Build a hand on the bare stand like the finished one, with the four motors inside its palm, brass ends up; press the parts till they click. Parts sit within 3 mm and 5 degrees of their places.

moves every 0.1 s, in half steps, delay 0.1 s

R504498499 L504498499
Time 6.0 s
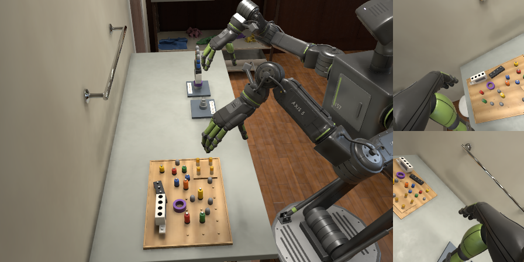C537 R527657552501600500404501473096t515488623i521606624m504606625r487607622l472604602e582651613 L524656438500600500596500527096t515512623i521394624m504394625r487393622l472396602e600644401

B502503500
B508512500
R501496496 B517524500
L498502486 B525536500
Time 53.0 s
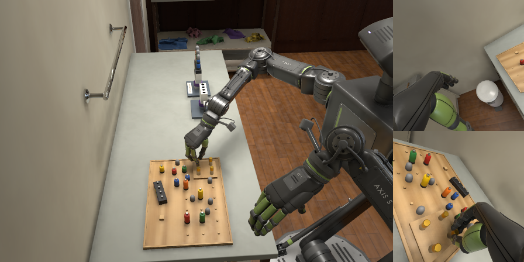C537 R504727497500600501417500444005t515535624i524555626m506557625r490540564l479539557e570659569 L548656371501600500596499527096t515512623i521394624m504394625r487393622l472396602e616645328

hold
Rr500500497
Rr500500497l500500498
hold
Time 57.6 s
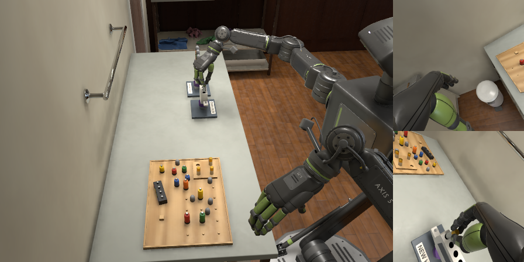C537 R513697589499600501417500444004t515536624i524554625m506556625r490543556l478542551e602656584 L548656371500600500596500527096t515512623i521394624m504394625r487393622l472396602e617644328

R502506500
R501506498
R501506498
R501506498
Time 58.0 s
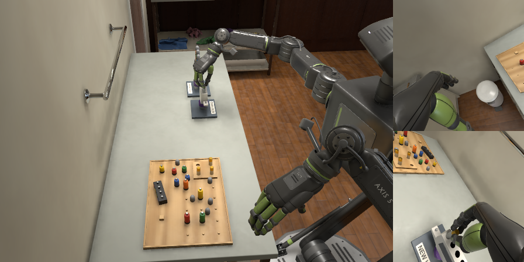C537 R512699589499600500417500444004t515536624i524554625m506556625r490543556l478542551e602656584 L548656372500600500596500527096t515512623i521394624m504394625r487393622l472396602e617644328

hold
R502500500
hold
hold
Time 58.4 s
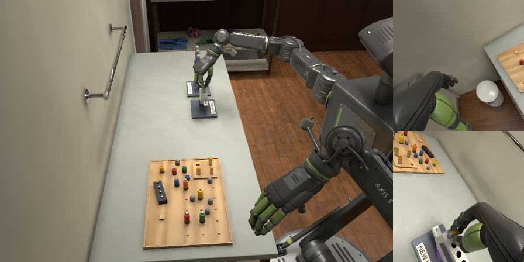C537 R512700589499600500417500444004t515536624i524554625m506556625r490543556l478542551e602656584 L548656372500600500596500527096t515512623i521394624m504394625r487393622l472396602e617644328

R501508498
R501520498
R501524498
R501522498
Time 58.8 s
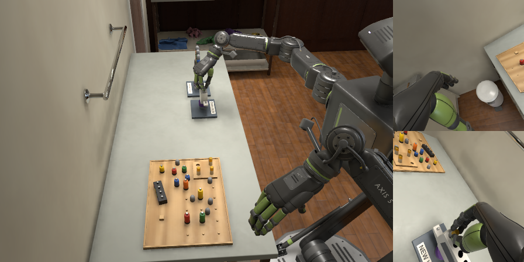C537 R513702589499600501417500444004t515536624i524554625m506556625r490543556l478542551e603656584 L548656371500600500596500527096t515512623i521394624m504394625r487393622l472396602e617644328

R501512498
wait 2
Rt500506498i499496498m500496498
Rt501500500i500501500m500499500
Rt500498500i500502500m500502500
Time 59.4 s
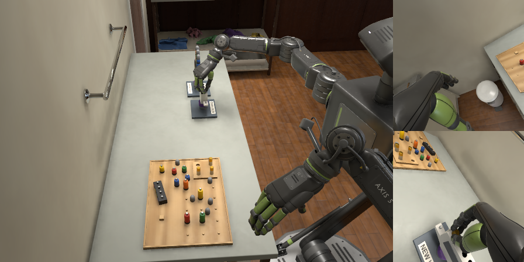C537 R513706589499600500417500444004t515535624i525553625m506556625r490543556l478542551e603656584 L548656372500600500596500527096t515512623i521394624m504394625r487393622l472396602e617644328

Rt500496500i500505500m500505500
Rt500491500i501513500m500511500r500499502l500499501
Rt500490500i501514500m500511500r500500504l500500503
R500498500t501490500i499509500m500506500r500499504l500499504
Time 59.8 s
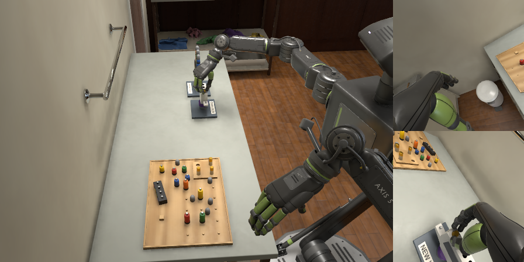C537 R513706589499600500417500444018t515529624i525562625m506563625r490542557l478541552e603656584 L548656371500600500596500527096t515512623i521394624m504394625r487393622l472396602e617644328

Rt500499500m501501500r500498506l501497504
Ri499499500r500498505l501498505
Rt500504500r500499504
Rt500502500
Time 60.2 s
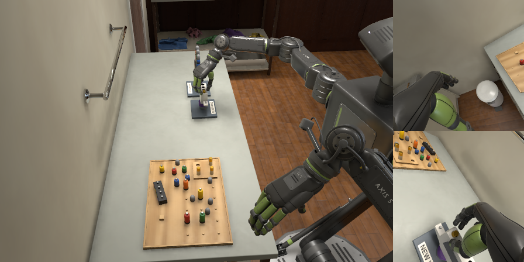C537 R512706589499600500417500444027t515525624i524567625m506567625r490540563l479539557e602656584 L548656371500600500596500527096t515512623i521394624m504394625r487393622l472396602e617644328

Rr500500502l500500502
hold
R501490498
R503474495
R503464479500502500500
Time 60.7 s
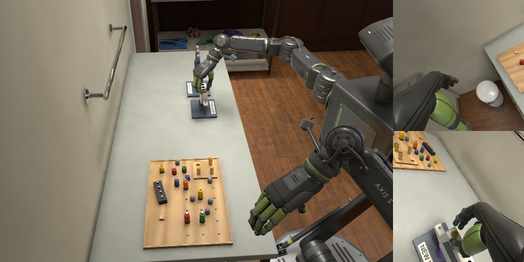C537 R512705589499600500417500444025t515526624i524567625m507567625r490541566l478539560e603656584 L548656372500600500596500527096t515512623i521394624m504394625r487393622l472396602e617644328

R504460450500508500500
R504468420500514500500t500499500i500501500m500501500e525506502
R507480399500516500500e525508502
R506488387500518500500e517506502
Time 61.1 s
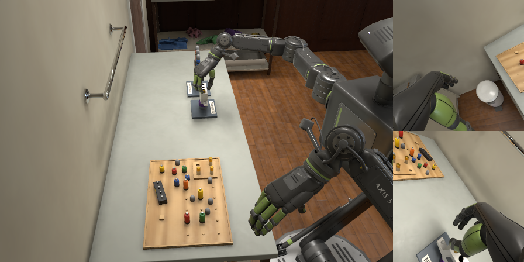C537 R513698577499600501414500450026t515526624i524567625m507567625r490541566l478539560e606656584 L548656371501600500596500527096t515512623i521394624m504394625r487393622l472396602e617645328

R506496385500518500500
R506504385500518500500
R506508385498518500500
R506510385498520500500
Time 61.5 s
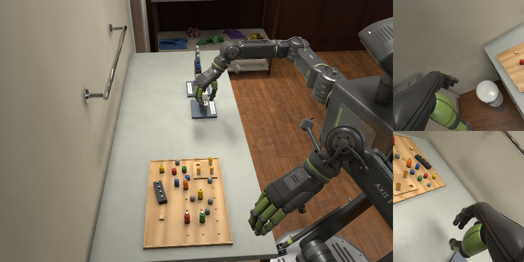C537 R514698552499600502408500462027t515526624i524568625m507568625r490541566l478539560e608656585 L548656371501600500596500527096t515512623i521394624m504394625r487393622l472396602e617644328

R506512387498520500500
R504516387498518500500
R504518387498518499500
R505522389498518499500
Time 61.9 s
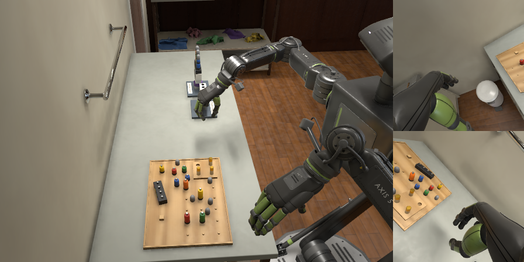C537 R515702528499600501403500474027t515526624i524568625m507568625r490541566l478539560e600655583 L548656371500600500596500527096t515512623i521394624m504394625r487393622l472396602e617644328

R505528391500520500500
R506534395500518500500
R506542401498516500500e408506453
R503546425498514500500e428508459
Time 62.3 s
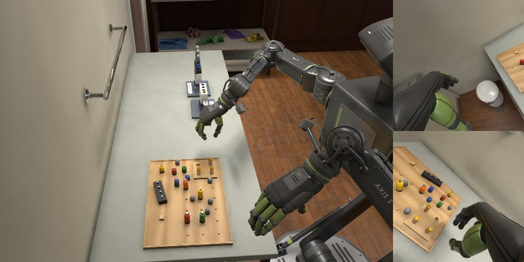C537 R517710503500600501401500489027t515526624i524568625m507568625r490541566l478539560e577656574 L548656371501600500596500527096t515512623i521394624m504394625r487393622l472396602e617644328

R504544458e455508470
R504534484
R503514497
hold
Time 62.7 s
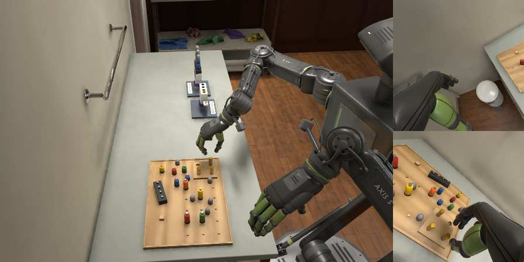C537 R517717497500600501400500492027t515526624i524568625m507568625r490541566l478539560e571657570 L548656371500600500596500527096t515512623i521394624m504394625r487393622l472396602e617645328

hold
hold
hold
hold
R502498501
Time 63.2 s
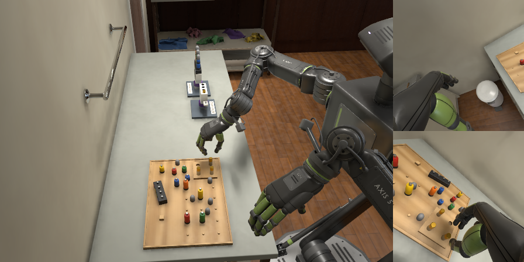C537 R517717497500600501400500492027t515526624i524568625m507568625r490541566l478539560e571658570 L548656371501600500596499527096t515512623i521394624m504394625r487393622l472396602e617645328

hold
R500498502
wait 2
R502508501
R502520501
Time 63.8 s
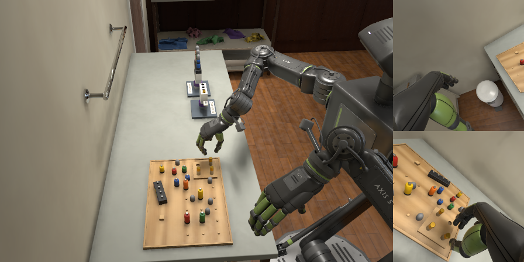C537 R517718498500600501400500492027t515526624i524568625m507568625r490541566l478539560e571658570 L548656371501600500596500527096t515512623i521394624m504394625r487393622l472396602e617645328

R502530501
R502532500
R500526500
R500518500
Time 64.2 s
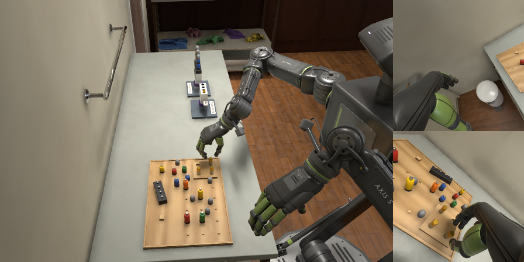C537 R517724498500600501400500492027t515526624i524568625m507568625r490541566l478539560e571659570 L548656371500600500596500527096t515512623i521394624m504394625r487393622l472396602e617645328

R502510500
R504506499
hold
hold
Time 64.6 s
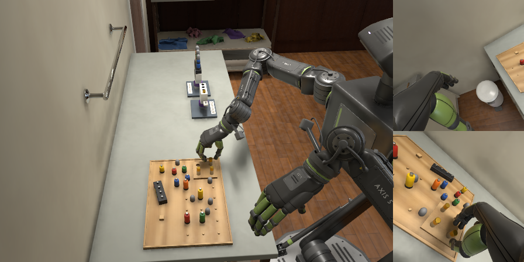C537 R517727498500600501400500492027t515526624i524568625m507568625r490541566l478539560e570660569 L548656371501600500596500527096t515512623i521394624m504394625r487393622l472396602e617645328

Rt500505500i500496500m500495500
hold
Ri500495500m500495500
Rt500504500i500495500m500495500
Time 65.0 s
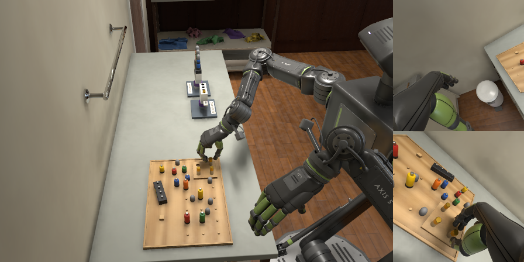C537 R517727498500600501400500492019t515530624i524564625m507563625r490541566l478539560e570660569 L548656371500600500596500527096t515512623i521394624m504394625r487393622l472396602e617645328

Rt500504500i500495500m500495500
Rt500504500i500495500m500495500
Rt500504500i500495500m500495500
Rt500504500i500495500m500495500
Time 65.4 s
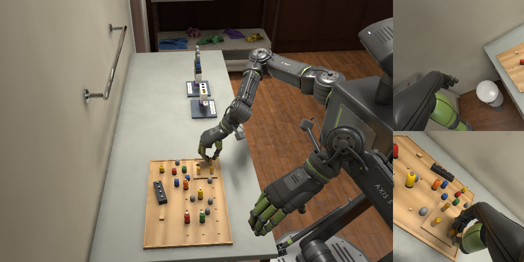C537 R517727498500600501400500492010t515534624i524559625m507558625r490541566l478539560e570660569 L548656371500600500596500527096t515512623i521394624m504394625r487393622l472396602e617645328

Rt500499500i499499500m500494500
Rt500503499i499498499m500499499
Rt501508497i499497498m499498498r500500499l501500499
Rt501512497i499495499m499498498r500500497l501500497
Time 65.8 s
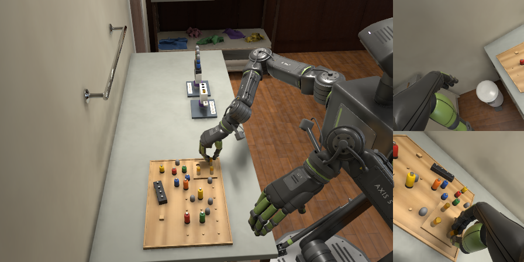C537 R517727498500600501400500492008t515533625i524557625m507554626r490541566l478539560e570660569 L548656371500600500596500527096t515512623i521394624m504394625r487393622l472396602e617645328

hold
Rr500500497
Ri499493497m500497498r500500497l501500497
hold
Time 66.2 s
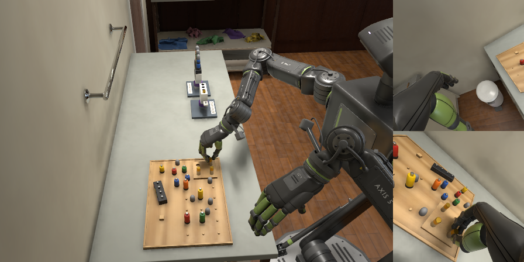C537 R517727498500600501400500492005t515536624i524558626m506555625r490540563l479539557e570660569 L548656371501600500596500527096t515512623i521394624m504394625r487393622l472396602e617645328

Rr500500497
R500496502t501509497m500497499r500500497l500500498
R500484502i498493498l500500498
R501468504t501510497r500501497l500501498
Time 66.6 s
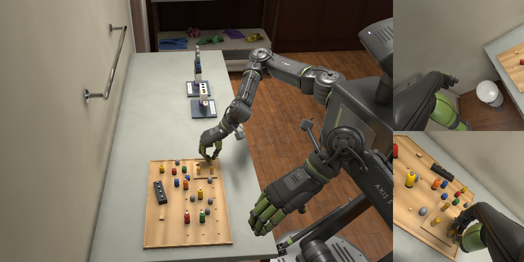C537 R517727498500600501400500492005t515536624i525557625m506554625r490540559l479539554e570660569 L548656371501600500596499527096t515512623i521394624m504394625r487393622l472396602e617645328

R502452522
R501442545l500501499
R499440570i498492497r499501499l500501499
R498442589
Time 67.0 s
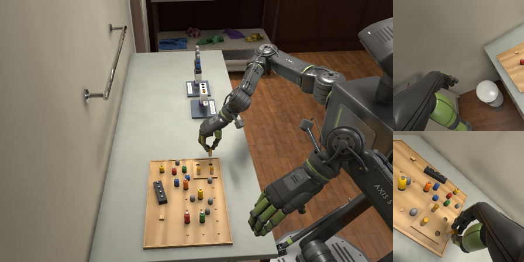C537 R516716505500600501400500492005t515536624i524557626m506554625r490541557l479540552e576658573 L548656371501600500596499527096t515512623i521394624m504394625r487393622l472396602e617645328

R497448600
R497452602r500501499l500501499
R497454602
R497456602502502500500
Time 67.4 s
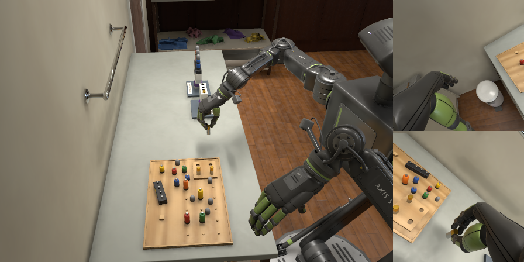C537 R515706526500600500400500492004t514536624i524557626m506554625r490542556l478541551e593655581 L548656371500600500596500527096t515512623i521394624m504394625r487393622l472396602e617645328

R498460604
R498462604t502511496i498492497r500501500e551504512
R498464606e543506506
R496466606t502512496e532506502
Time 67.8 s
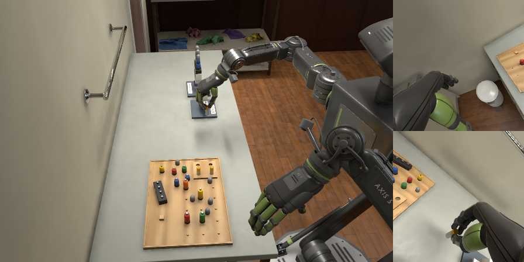C537 R514698548500600501400500493004t514536624i524557626m506554625r490543556l478542551e606655584 L548656371501600500596500527096t515512623i521394624m504394625r487393622l472396602e617645328

R496470606e525504502
R498474606e515506500
R497476608
R497480608
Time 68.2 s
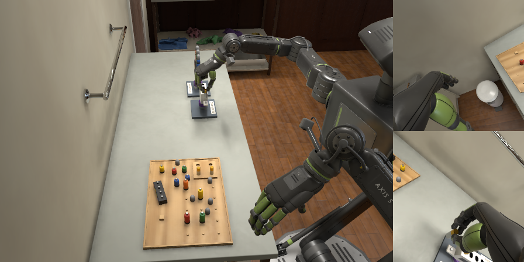C537 R513692572500600500400500493004t515536624i524557626m506554625r490543556l478542551e611656585 L548656372500600500596500527096t515512623i521394624m504394625r487393622l472396602e617644328

R498490604
R497502594
R497518563
R500528531
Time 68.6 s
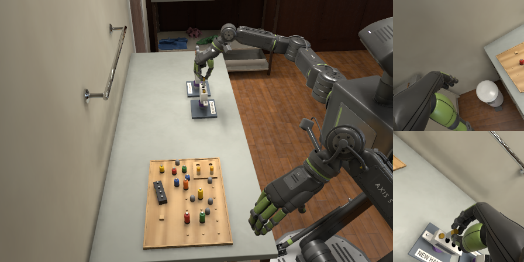C537 R512691593500600500400500493004t515536624i524557626m506554625r490543556l478542551e609656585 L548656372500600500596500527096t515512623i521394624m504394625r487393622l472396602e617644328

R502520510
R502506501
hold
Ri498491496
hold
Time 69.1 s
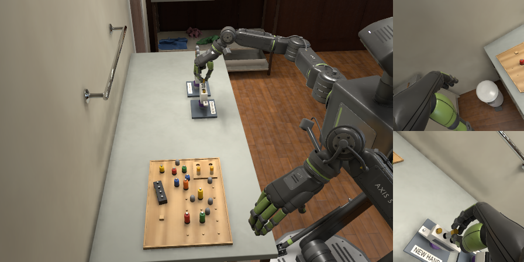C537 R512695596500600501400500493004t515536624i524557626m506554625r490543556l478542551e609656585 L548656371500600500596500527096t515512623i521394624m504394625r487393622l472396602e617644328

hold
R501496496
hold
hold
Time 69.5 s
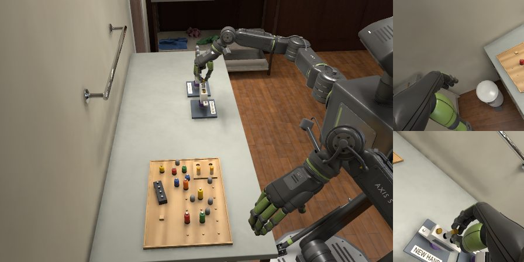C537 R512695596500600501400500493004t514536624i525557625m506554625r490543556l478542551e609656585 L548656372500600500596500527096t515512623i521394624m504394625r487393622l472396602e617644328

hold
R502504500499500504500
R504512499498500507500
R504512499
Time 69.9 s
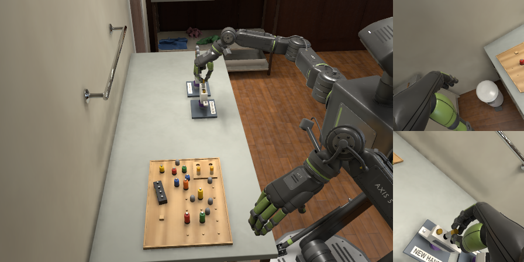C537 R512696595498600500400498493004t514536624i525557625m506554625r490543556l478542551e610656585 L548656371500600500596500527096t515512623i521394624m504394625r487393622l472396602e617644328

R502508500
R500506498
R501506498
R501508498
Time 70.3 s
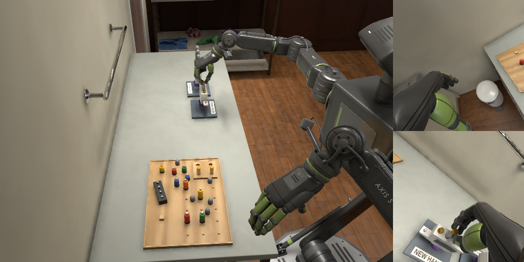C537 R512699596497600500400497493004t514536624i525557625m506554625r490543556l478542551e611656585 L548656372500600500596500527096t515512623i521394624m504394625r487393622l472396602e617644328

R502508500
R501504498
hold
hold
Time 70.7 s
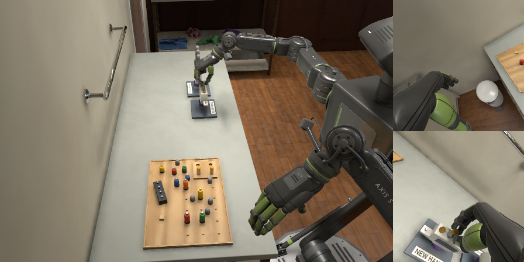C537 R512700595497600500400497493004t514536624i525557625m506554625r490543556l478542551e611656585 L548656372500600500596500527096t515512623i521394624m504394625r487393622l472396602e617644328

hold
R500508500
R500520500
R501524498
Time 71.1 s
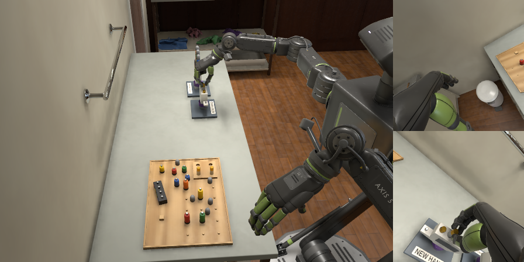C537 R512702596497600500400497493004t514536624i525557625m506554625r490543556l478542551e611656585 L548656371500600500596500527096t515512623i521394624m504394625r487393622l472396602e617644328

R501522498
R501512498
hold
Rt503512497i497490497m500498500
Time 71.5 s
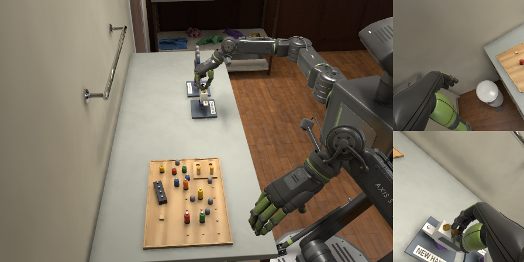C537 R512706596497600500400497493004t514536624i525557625m506554625r490543556l478542551e611656585 L548656371500600500596500527096t515512623i521394624m504394625r487393622l472396602e617644328

hold
Rt503509497i498492497m500498499
Rt501503499i500497499m500499499
Rt500499499i501501499m500501499
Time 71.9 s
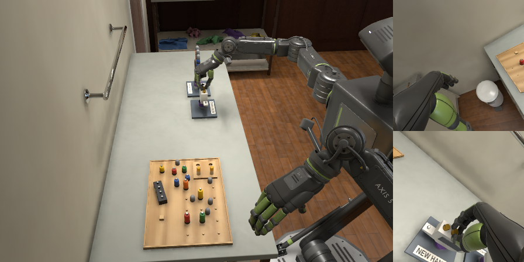C537 R512706596497600500400497493004t514536624i524557626m506554625r490543556l478542551e611656585 L548656372500600500596500527096t515512623i521394624m504394625r487393622l472396602e617644328

Rt500497500i500503500m500503500
Rt500495500i500505500m500505500
Rt501490501i500509500m500513501r500498503l500498504
Ri500511500m500511500r500497504l500499503
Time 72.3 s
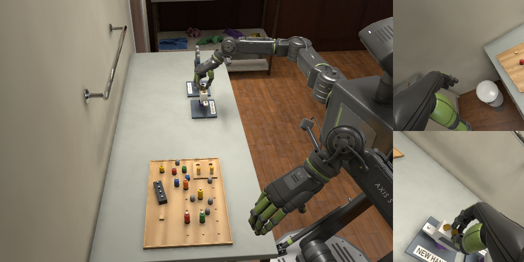C537 R512706595497600500400497493012t514532624i524560625m506558625r490543556l478542551e611656585 L548656372500600500596500527096t515512623i521394624m504394625r487393622l472396602e617644328

Rt501496500i499510500m500507500r500499505l501498506
Ri499502500r500499503l500500504
Ri499498500
Rr500500502l500500502
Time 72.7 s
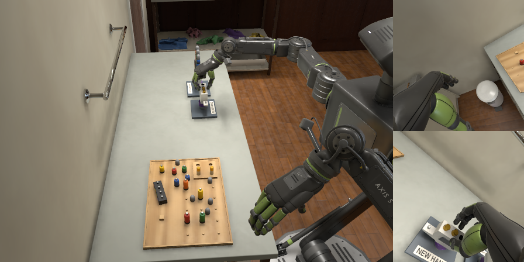C537 R512706595497600500400497493027t515527624i524570625m506567625r490541561l478540557e611656585 L548656372500600500596500527096t515512623i521394624m504394625r487393622l472396602e617644328

Rr500500502
hold
Rr500500502l501500501
Rr500500502
R502496500r500500502
R501484498r500500502l500499501
R500470492
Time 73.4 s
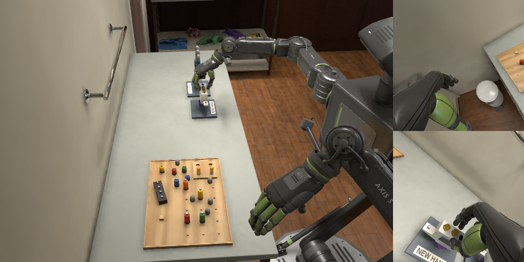C537 R512706596497600500400497493025t515527624i523567625m506567625r490541565l479540559e611656585 L548656371500600500596500527096t515512623i521394624m504394625r487393622l472396602e617644328

R497464466e504504499
R497464439t500499500i500501500m500501500e502508500
R496472412e498504500
R494482396e496494501
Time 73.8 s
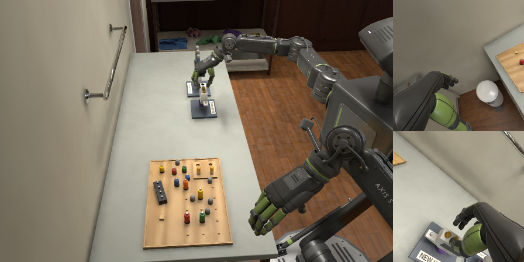C537 R512699587497600500400497493026t515526624i523567625m506567625r490540566l479539560e612657585 L548656371500600500596500527096t515512623i521394624m504394625r487393622l472396602e617644328

R493492390e487492499
R493496390501498498500e477496498
R493500390
R492502388
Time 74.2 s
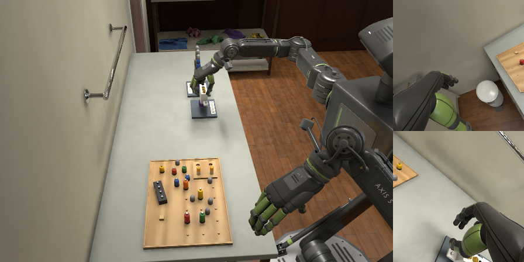C537 R510697567498600501400498492027t515526624i523568625m506568625r490540566l479539560e609656585 L548656371500600500596500527096t515512623i521394624m504394625r487393622l472396602e617645328

R494504388
R495506390
R493508390
R493510390
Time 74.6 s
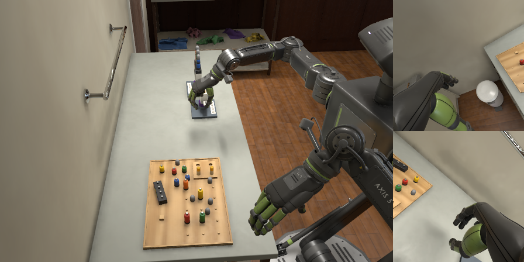C537 R509699543498600501400498492027t515526624i523568625m506568625r490540566l479539560e600655583 L548656371500600500596500527096t515512623i521394624m504394625r487393622l472396602e617645328

R493512392500502498500
R495516392
R495518392e418498463
R494520394e419496457
